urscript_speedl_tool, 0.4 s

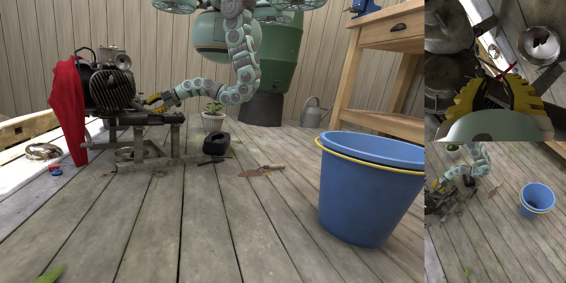R -254 161 985, -86 51 -8, 50 79 -35, 28. Camera 403, 3 29 96, 100 -9 0

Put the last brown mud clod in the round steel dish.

speedl(in_tool([-0.134, -0.046, -0.059, 0.60, -0.01, -0.08]), a=5)
rq_move(178)
